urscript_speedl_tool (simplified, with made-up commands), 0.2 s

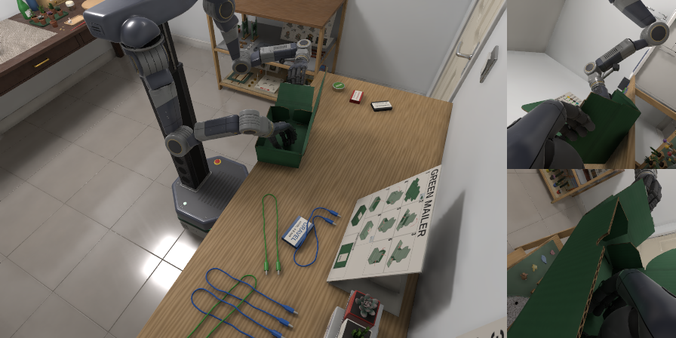R 78 830 786, 43 88 -20, 39 1 92, 26, tips 14 26 125, 20 64 124, 4 69 125, -13 70 122, -27 73 109. L 145 790 1083, 2 65 -76, 41 69 60, 65, tips 14 -7 125, 21 -87 125, 4 -87 125, -13 -88 121, -27 -87 110. Base. Camera 848, -4 77 63, 100 5 0

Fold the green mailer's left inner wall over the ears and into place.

right: speedl(in_tool([0.000, 0.000, 0.000, 0.00, 0.00, 0.00]), a=5)
right: rq_move(177)
right: set_thumb([0.000, 0.000, 0.000])
right: set_index([0.000, 0.000, 0.000])
right: set_middle([0.000, 0.000, 0.000])
right: set_ring([0.000, 0.000, 0.000])
right: set_little([0.000, 0.000, 0.000])
left: speedl(in_tool([-0.087, -0.106, -0.021, -0.69, -0.32, 0.29]), a=5)
left: rq_move(82)
left: set_thumb([0.000, 0.000, 0.000])
left: set_index([0.000, 0.000, 0.000])
left: set_middle([0.000, 0.000, 0.000])
left: set_ring([0.000, 0.000, 0.000])
left: set_little([0.000, 0.000, 0.000])
set_base([0.000, 0.000, 0.00])
